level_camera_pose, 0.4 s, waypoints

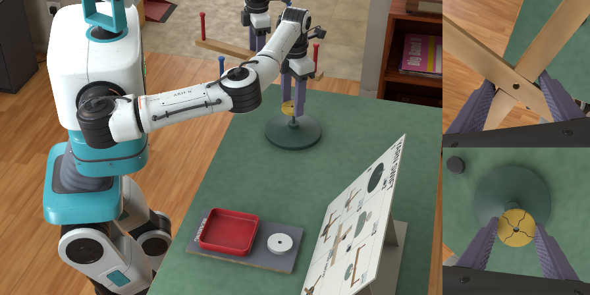R 162 1078 1495, 1 100 0, 44 0 -90, 55. L 76 1080 1742, 0 100 0, 22 0 -98, 67. Base. Camera 1183, -2 63 78, 100 3 0
R541769624501600500544500410055 L519770686500600500522500402067 B500500500

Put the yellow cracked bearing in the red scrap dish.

R524770587500600500515500401045 L519770685500600501522501402057
